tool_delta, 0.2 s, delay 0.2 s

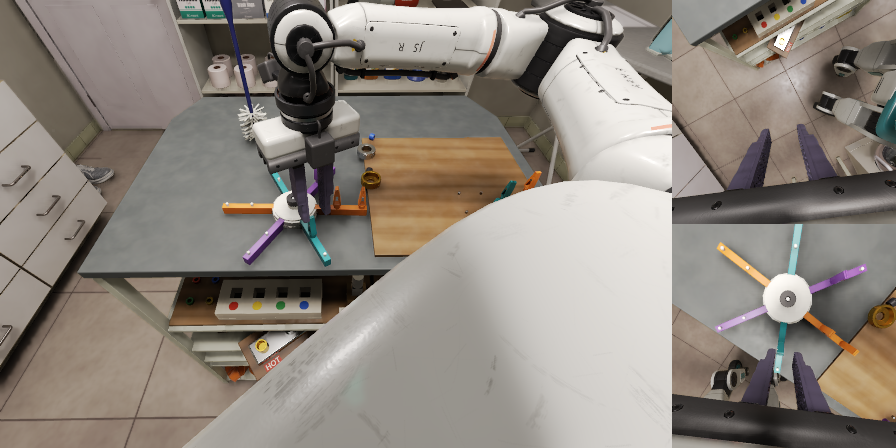R -36 365 335, 0 100 0, 88 0 47, 27. L -328 278 17, 0 100 0, 95 0 -33, 40. Base. Head -42 50. Camera 456, 0 77 64, 100 0 0

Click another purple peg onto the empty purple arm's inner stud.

R459571483499500514500 L500500500 B500500500 E501500
